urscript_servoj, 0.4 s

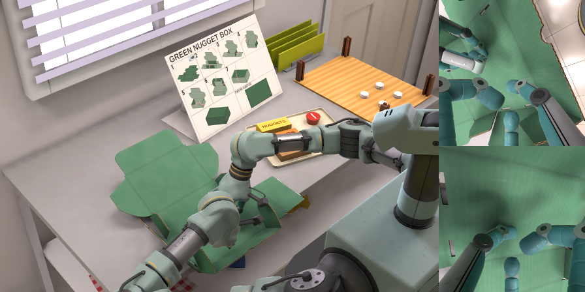R joints 67 23 -77 84 105 -88 13, 537 -28 16, 0 34 -94, 35 88 32, 9, tips 0 0 146, 17 10 109, -16 9 108. L joints 61 35 -73 126 81 -96 111, 457 53 76, 34 -35 -87, -93 -3 -36, 10, tips 0 0 146, 17 -9 108, -16 -10 108. Torso joints 411. Base. Camera -269 710 1164, 58 -52 -63, -66 -75 0
servoj([1.1712, 0.3978, -1.3477, 1.4660, 1.8276, -1.5391, 0.2339]) # right
rq_move(238) # right
set_thumb([0.000, 0.000, 0.146]) # right
set_index([0.017, 0.010, 0.109]) # right
set_middle([-0.016, 0.009, 0.108]) # right
servoj([1.0616, 0.6174, -1.2661, 2.1996, 1.4131, -1.6741, 1.9389]) # left
rq_move(238) # left
set_thumb([0.000, 0.000, 0.146]) # left
set_index([0.017, -0.009, 0.108]) # left
set_middle([-0.016, -0.010, 0.108]) # left
set_torso([0.411])
set_base([0.000, 0.000, 0.0000])

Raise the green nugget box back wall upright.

servoj([1.1648, 0.3965, -1.3536, 1.4598, 1.8277, -1.5422, 0.2313]) # right
rq_move(218) # right
set_thumb([0.000, -0.018, 0.154]) # right
set_index([0.017, 0.009, 0.109]) # right
set_middle([-0.017, 0.009, 0.109]) # right
servoj([1.0205, 0.4980, -1.2026, 1.8450, 1.3705, -1.5287, 1.7500]) # left
set_torso([0.410])
set_base([0.000, 0.000, 0.0001])
